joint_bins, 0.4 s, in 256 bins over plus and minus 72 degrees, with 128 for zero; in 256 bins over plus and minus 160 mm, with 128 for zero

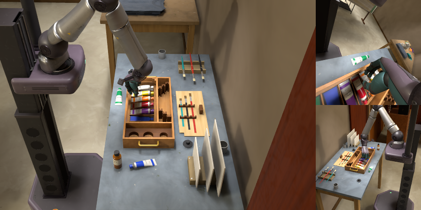R joints 23 46 18 115 24 42 -156, 376 41 93, 13 2 -99, -55 83 -6, 17, tips 15 30 124, 24 62 125, 6 62 125, -10 40 66, -21 39 59. Torso joints 821. Base. Camera 446 -1165 1108, 3 74 -67, 100 -2 2

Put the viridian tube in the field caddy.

92 127 127 133 99 131 127 39 127 126 129 129 129 128 128 131 129 128 128 129 128 128 129 128 128 128 128
